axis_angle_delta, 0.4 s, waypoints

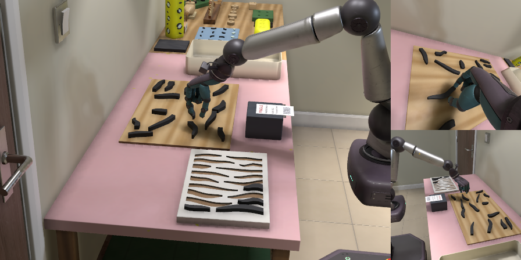R 619 -42 73, 6 8 -100, 82 -57 0, 16, tips 15 25 125, 15 68 125, 6 44 75, -10 40 66, -21 39 59. Base. Camera 428 1575 774, 11 -90 -42, -99 -13 2

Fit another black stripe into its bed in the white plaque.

position: 8.0 -14.8 -0.6; rotation: 0.08 -0.10 -0.99 19.8; gripper: 1.6; thumb: 0.0 -0.1 0.0; index: 0.0 0.0 0.0; middle: 0.1 0.0 0.0; ring: 0.0 0.0 0.0; little: 0.0 0.0 0.0
